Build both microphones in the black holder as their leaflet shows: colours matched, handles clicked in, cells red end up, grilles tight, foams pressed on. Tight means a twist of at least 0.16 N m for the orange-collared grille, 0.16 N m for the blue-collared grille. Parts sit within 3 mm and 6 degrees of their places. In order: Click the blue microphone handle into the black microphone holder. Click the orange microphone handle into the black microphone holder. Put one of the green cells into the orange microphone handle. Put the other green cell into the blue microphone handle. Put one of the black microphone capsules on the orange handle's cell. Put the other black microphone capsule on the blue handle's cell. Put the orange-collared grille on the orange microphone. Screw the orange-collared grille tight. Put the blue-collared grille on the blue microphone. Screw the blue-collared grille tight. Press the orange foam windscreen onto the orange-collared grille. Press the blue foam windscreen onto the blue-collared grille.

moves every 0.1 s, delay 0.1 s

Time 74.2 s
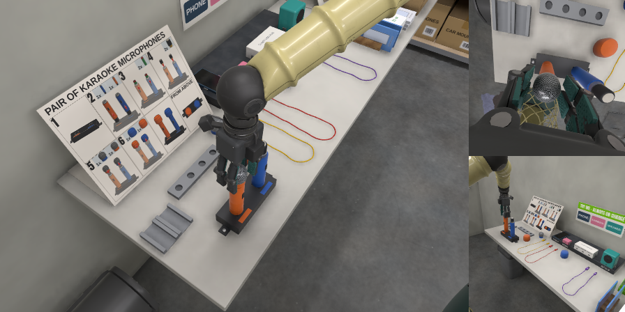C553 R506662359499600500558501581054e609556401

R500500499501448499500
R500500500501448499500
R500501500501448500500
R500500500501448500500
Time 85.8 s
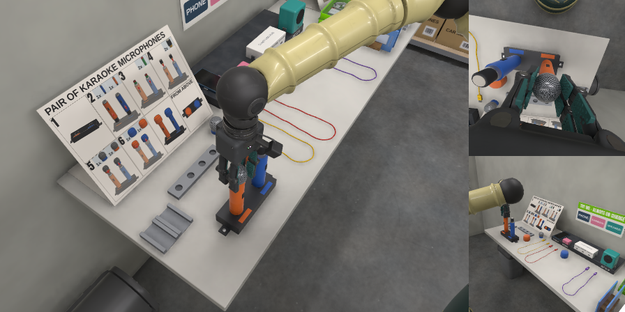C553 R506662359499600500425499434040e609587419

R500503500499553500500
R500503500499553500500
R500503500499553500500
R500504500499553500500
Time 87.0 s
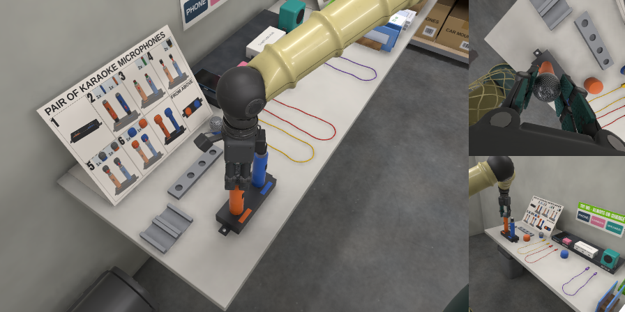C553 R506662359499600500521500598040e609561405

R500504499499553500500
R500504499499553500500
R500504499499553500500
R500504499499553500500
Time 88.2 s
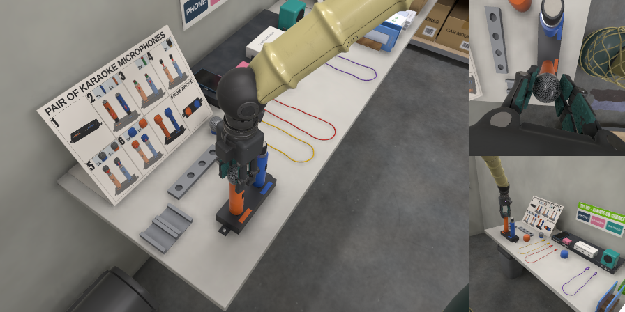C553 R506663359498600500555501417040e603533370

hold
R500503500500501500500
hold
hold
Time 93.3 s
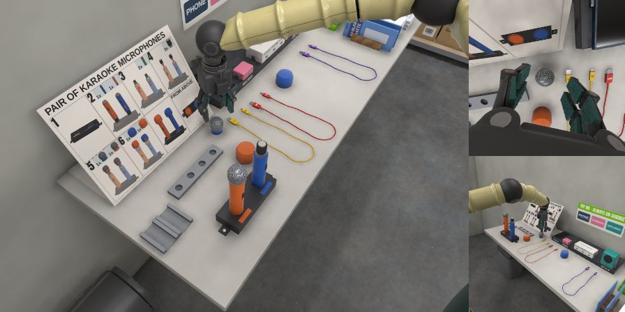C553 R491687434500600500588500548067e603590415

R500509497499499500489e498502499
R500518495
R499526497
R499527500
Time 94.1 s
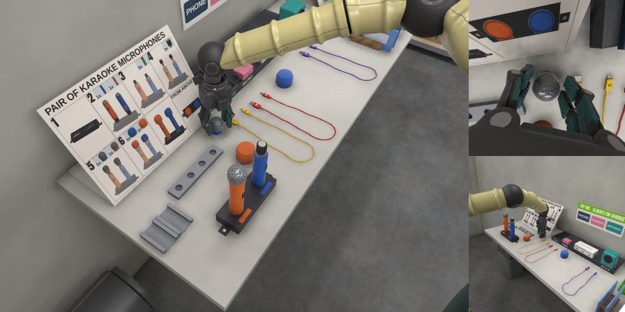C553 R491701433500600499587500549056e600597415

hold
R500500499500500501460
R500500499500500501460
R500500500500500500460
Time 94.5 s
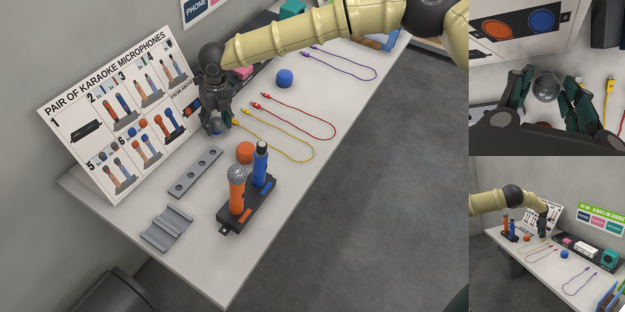C553 R491702433499600499587501549046e600597416

R500499500500500500460
hold
hold
hold
R500489500500497500500
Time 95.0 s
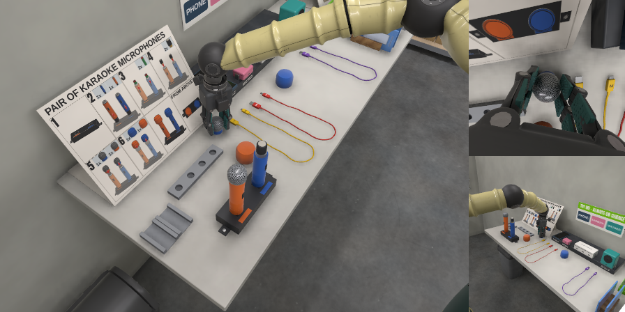C553 R491702433499600499587501549040e600597416

R500476500500494500500
R500463499500492500500
R501456498500489499500
R502451496500486499500
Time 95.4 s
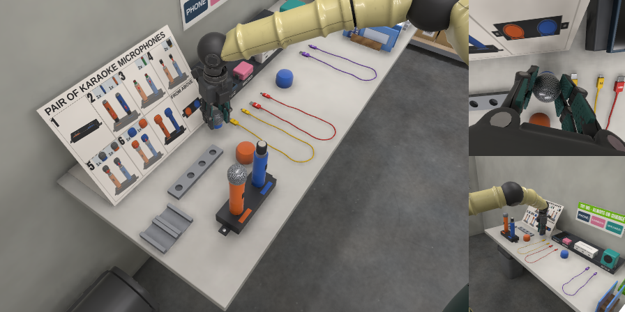C553 R491692433499600499583501555040e602592416

R502448494500485500500
R504448490500483500500
R505451488500482499500
R506457484500482499500
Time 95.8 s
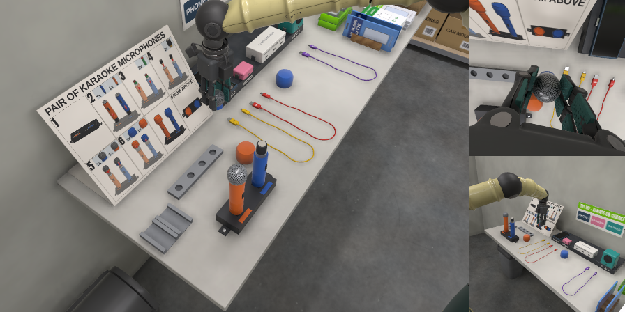C553 R492671431499600500569501573040e607582415

R508464479500482499500
R511471474500482500500
R513477470500481500500
R514485465500481500500e514483498
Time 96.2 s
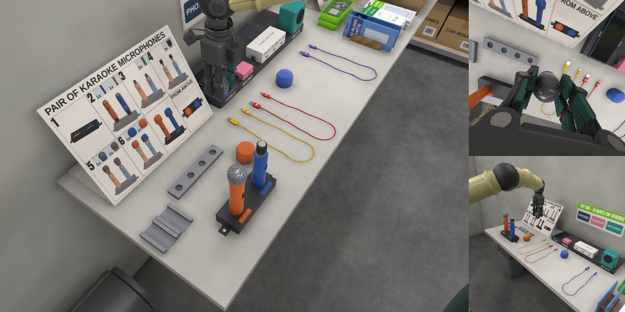C553 R496653420500600500543500590040e615571415

R515491460500482499500
R517496457499482499500
R518498455499482499500
R519501455499482500500
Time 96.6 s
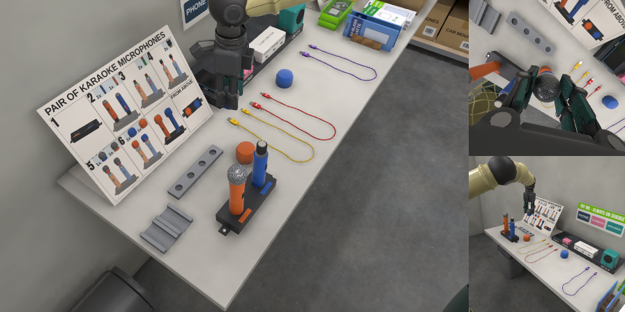C553 R503649403500600500516500599040e621565414

R518501455500482500500
R516500460500484499500
R514500465499486499500
R511501474499489500500
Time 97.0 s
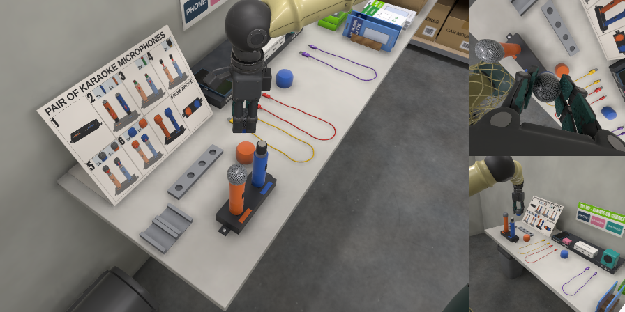C553 R510650387500600501493499600040e624562414

R508501483499489500500
R503500490500475499500
R500500496500458499500
R500501500500449500500
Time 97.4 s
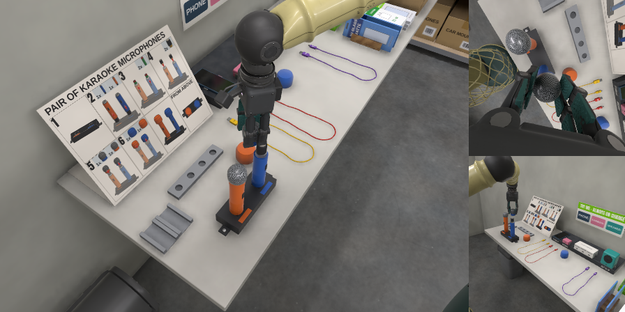C553 R514649378500600501459500591040e624565416

R500500501500448500500
R500500500500448500500
R500500499501448500500
R500500500501447500500
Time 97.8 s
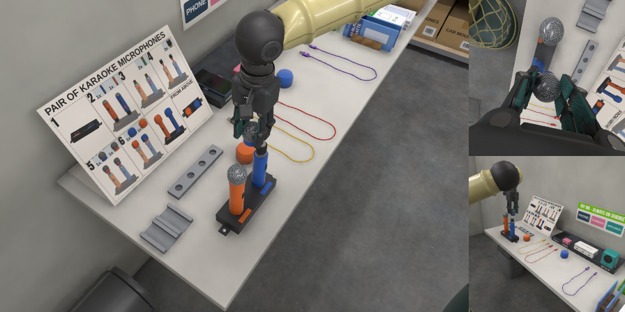C553 R514650378500600500407500536040e625574421

R500500500501447500500
R500500500500447500500
R500501500500447499500
R500500499501448499500
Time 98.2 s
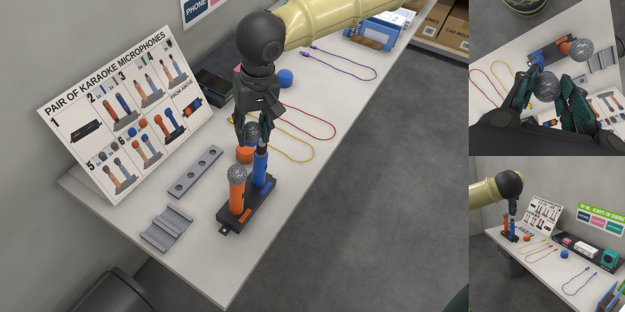C553 R514650378500600500406499467040e625580423

R499500499501448500500
R500500499500448500500
R500500500500448500500
R500500500501452500500
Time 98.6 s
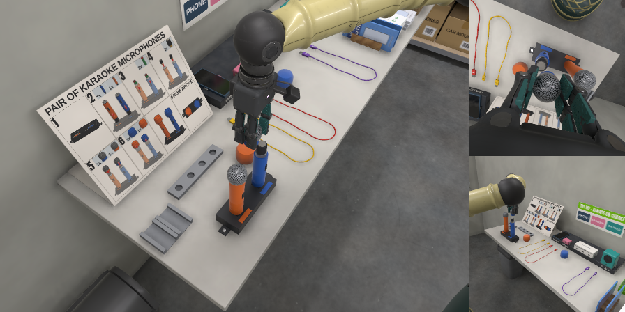C553 R514650378500600500457500410040e624586426

R500500499501459500500
R500499499500471500500
R500500500500484500500
R500500500500493500500
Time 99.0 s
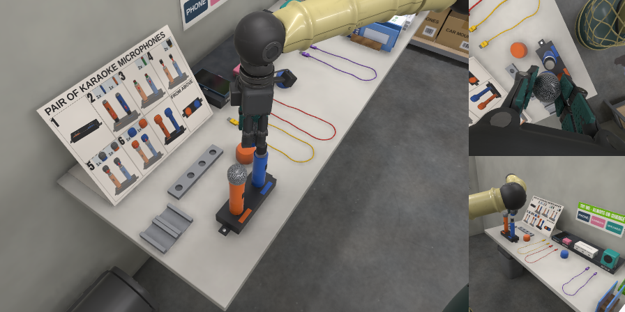C553 R514650378500600500516500401040e624590427

hold
hold
hold
R511502502
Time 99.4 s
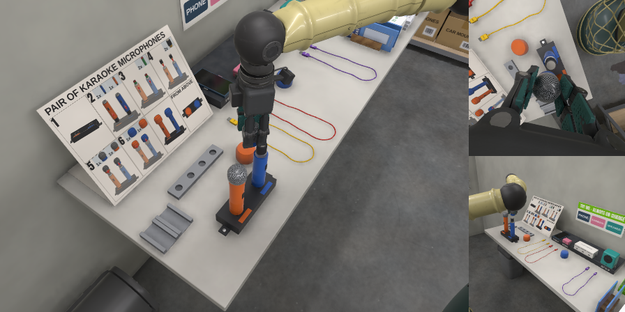C553 R514650378500600500522500402040e624591427

R521506503501500501500
R519514503
R509522501e506513506
R501522500e500514504
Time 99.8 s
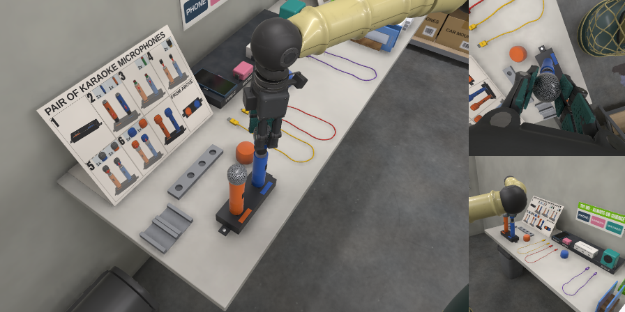C553 R521654379499600501522501402040e629592429

R499516500
R501511500
R501509500
hold
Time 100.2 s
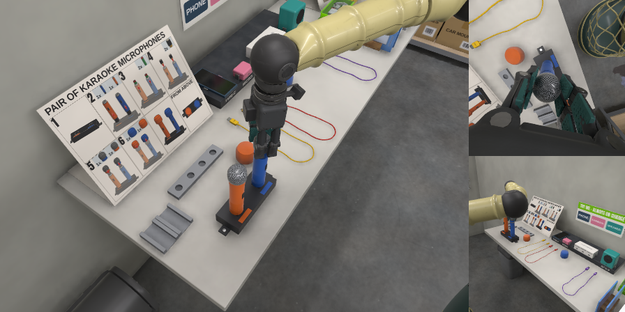C553 R521661379499600501522501403040e629596431

R500502500
hold
hold
R500503500500521500500
R501503500500542500500
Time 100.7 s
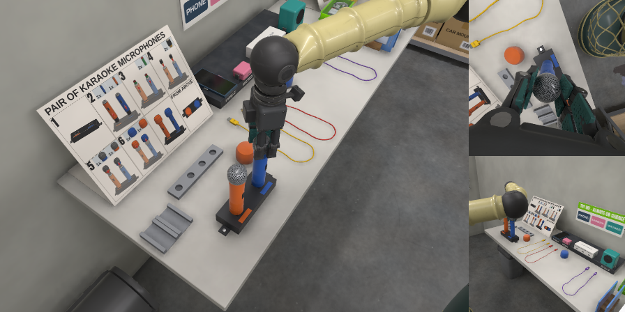C553 R521661379499600501518501402040e629596431

R501504500499550500500
R500505500499551500500e499494498
R500505500499551500500
R500505500499551500500
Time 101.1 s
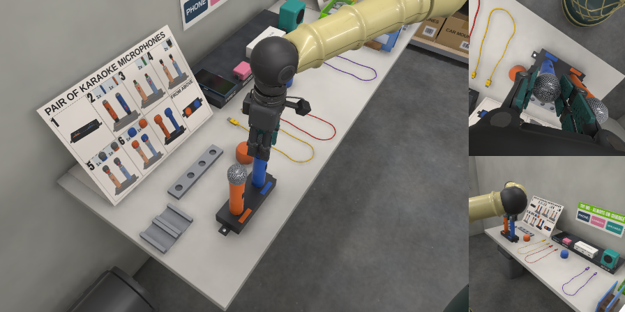C553 R521662379499600501456501410040e629593430

R501505500499552501500
R501505501499552501500
R501505501498553500500
R501504500498554500500e500492497
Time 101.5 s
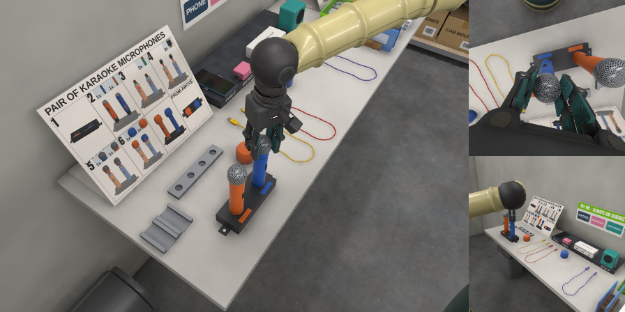C553 R521662379499600501406499466040e629587428

R500504500499554500500
R501504500499553500500
R501504500499553501500
R501504500499554501500
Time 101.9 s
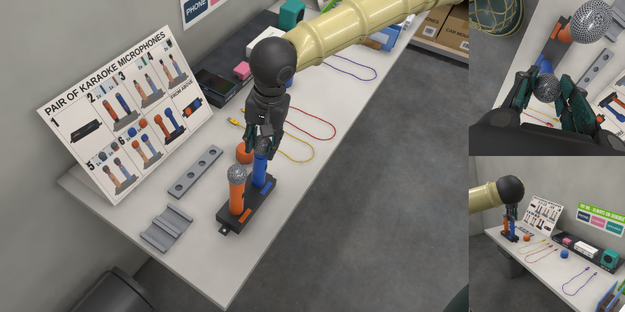C553 R521662379499600501410499544040e629582426

R501504500499554500500
R501504500499553500500e498487494
R501504500499554500500
R501504500499554500500
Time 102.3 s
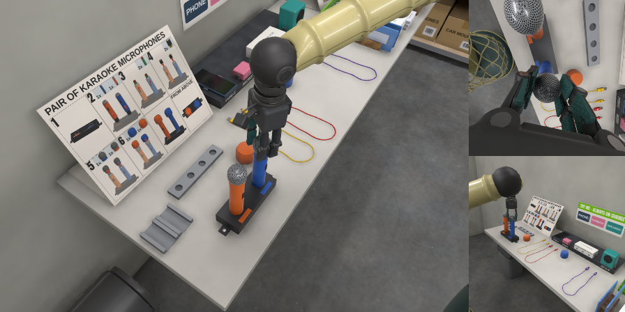C553 R520662379499600501478499598040e629573422

R501504500499554500500
R501504500499553500500
R501504500499553500500
R501504500499553500500
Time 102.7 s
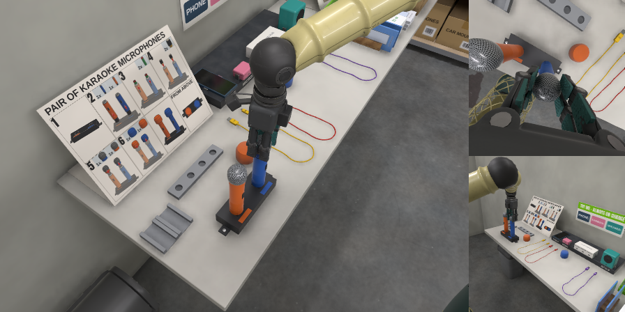C553 R521662379499600501546500589040e628567419

R500504500499553500500
R500504500499554500500
R501504500499554501500
R500504500499554501500e495480483
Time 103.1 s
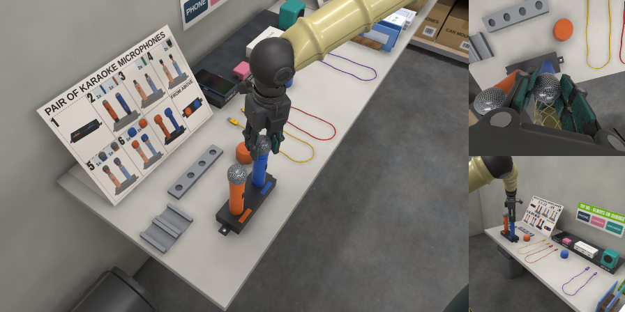C553 R521662380499600501598501519040e626555411

R500503500499553500500e494480482
R500503500499553500500
R500503500500553500500
R500503500500553500500
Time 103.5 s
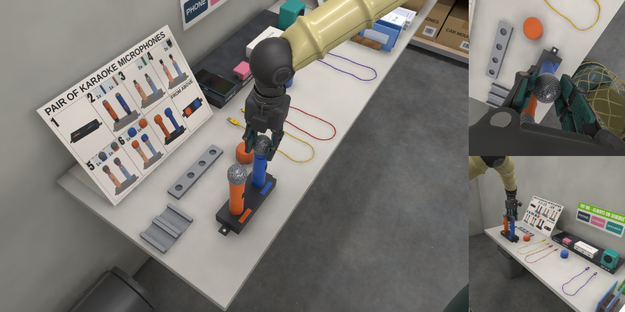C553 R521662380499600500582501443040e623546402

R500503500500546501500
R500503500500535500500e491480475
R501504499500529500500e482469454
R501504499500526500500e474461432
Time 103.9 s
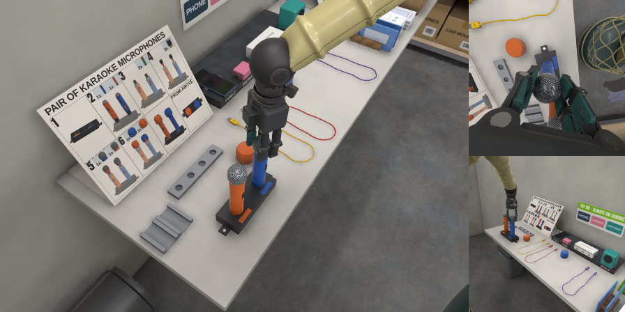C553 R521662380499600500539501408040e620539394

R500503500501519500500e478472444
hold
hold
hold
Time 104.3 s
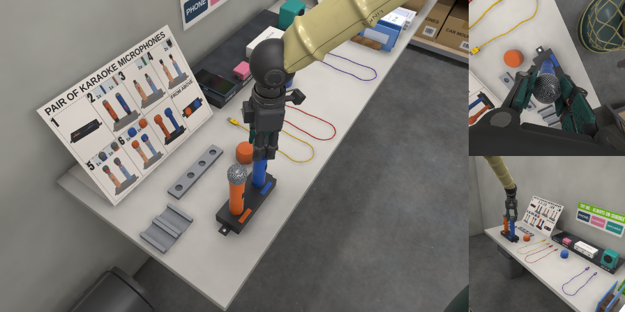C553 R521662380499600501513501401040e614528374

R500501500501501500515
R500500500500497500514
R501500500500478500500
R501499500501459500500e510512526
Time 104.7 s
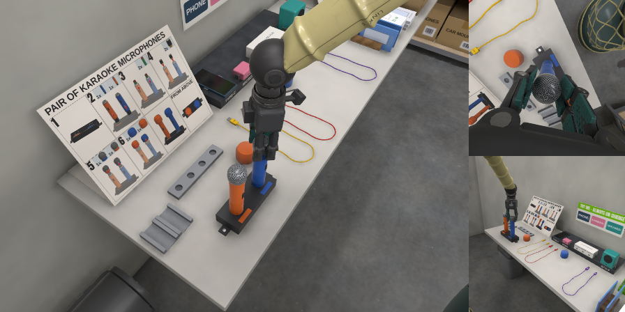C553 R521662379499600500515501401051e614528375

R500500500501450499500
R499500500501448499500
R500500500501448500500
R500500500501448500500
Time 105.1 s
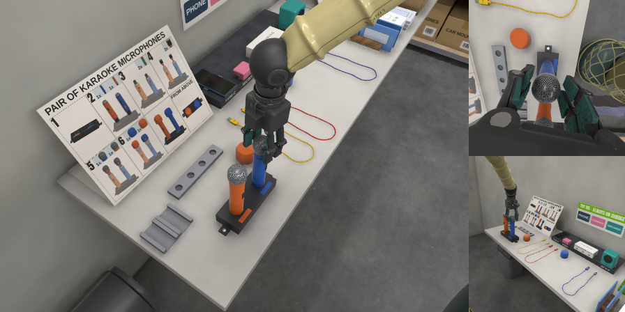C553 R521662379500600501575501433054e619535388

R501500500501449499500
R500500500501449499500
R499500500500448500500
R500500500500448500500
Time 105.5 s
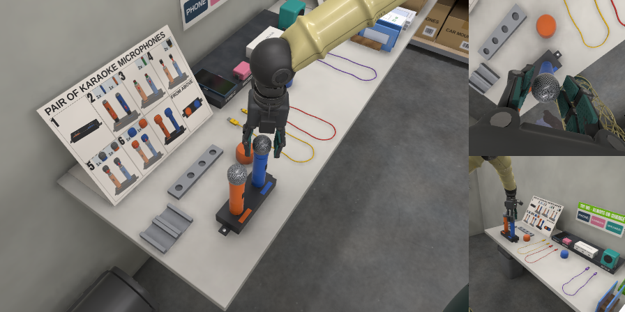C553 R521662380499600501600501506054e623545401

R501500500501448499500
R500500499501448499500
R499500499501449500500
R500500500501448500500
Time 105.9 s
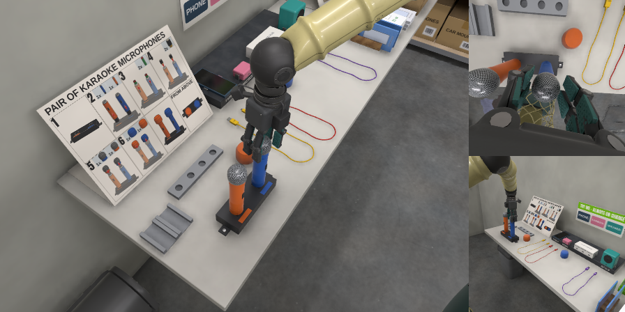C553 R521662380499600501558500581054e627558413

R500500500501448499500
R500501499500448499500
R499501499500448499500
R500500500501448500500
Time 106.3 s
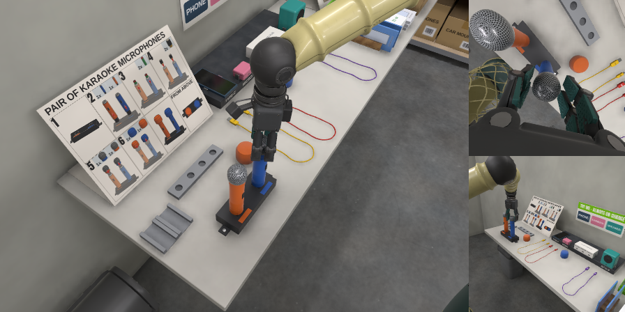C553 R521662380499600501494499600054e628566418

R501500500501448500500
R500500499501449499500
R500500499501449499500
R499500500501448500500
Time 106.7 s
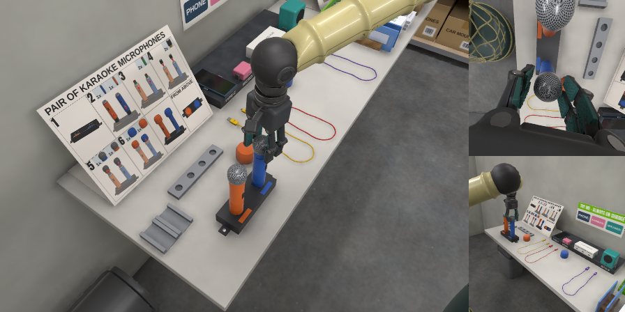C553 R521662380499600501425499566054e629574423

R500500500501448500500
R501500500501448499500
R500500499501448499500
R499500499501448499500
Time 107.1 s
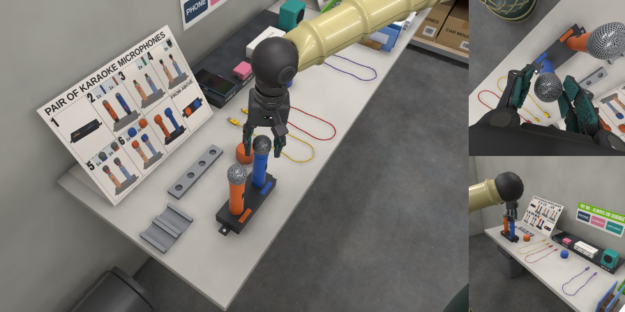C553 R521662380499600501400499493054e629581426

R500500500501448499500
R500500500501448499500
R500500500501448500500
R500500500501448500500
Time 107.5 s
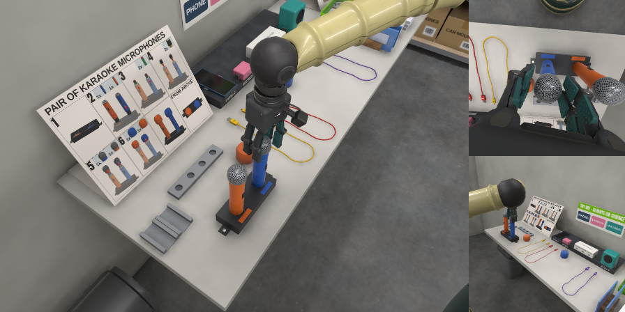C553 R521662380499600501434500425054e629586428

R500500500501448499500
R500500499501452499500e499515504
R499499499500470500500
R500500500500490500500
